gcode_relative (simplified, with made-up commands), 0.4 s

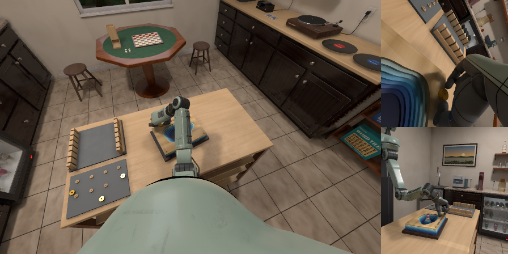R 681 96 65, 36 7 -93, -9 99 4, 16, tips 21 31 128, 23 81 130, 8 53 82, -13 49 73. Base. Camera 103 -11 796, 59 -9 -80, -15 -99 0

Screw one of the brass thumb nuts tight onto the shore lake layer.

G91 G1 X-0.6 Y0.6 Z-1.4 A0.0 B0.0 C9.6 S16.6
M100 (middle) 0.0 -0.3 4.7
M100 (ring) 0.1 -1.1 4.8
